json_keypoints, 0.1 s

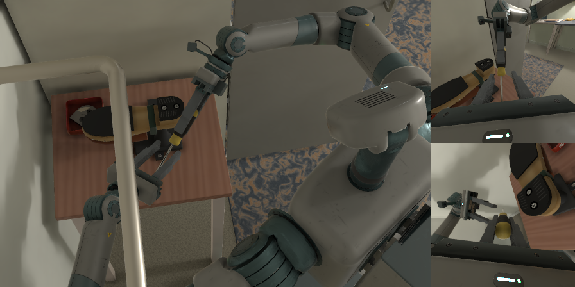R 522 56 210, -16 84 -52, 18 -49 -85, 31. L 498 131 213, 24 -89 -39, -96 -28 5, 50. Base. Camera -95 530 1586, 34 -33 -88, -68 -73 1
{"right": {"points": [541.7, -44.9, 272.4, 517.6, 68.3, 231.6, 526.7, 43.1, 188.2]}, "left": {"points": [469.5, 238.0, 259.1, 464.1, 121.5, 214.2, 531.4, 140.8, 210.8]}, "base": [0.0, 0.0, 0.000]}

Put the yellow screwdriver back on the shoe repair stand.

{"right": {"points": [528.4, -56.8, 252.8, 502.8, 53.1, 210.7, 506.9, 45.3, 192.8]}, "left": {"points": [464.7, 240.1, 251.8, 452.2, 122.8, 210.4, 520.7, 137.4, 207.8]}, "base": [0.0, -0.1, 0.000]}
